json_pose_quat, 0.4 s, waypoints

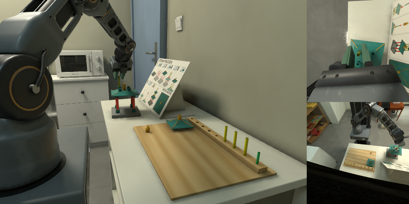R 328 573 195, -11 59 -80, 98 20 1, 22. Base. Camera 211 -394 320, 29 92 -27, 96 -30 0
{"arm": {"position": [0.328, 0.573, 0.195], "rotation": [0.242, -0.600, -0.735, -0.203], "gripper": 0.022}, "base": [0.000, 0.000, 0.000]}

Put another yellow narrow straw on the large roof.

{"arm": {"position": [0.345, 0.546, 0.219]}}
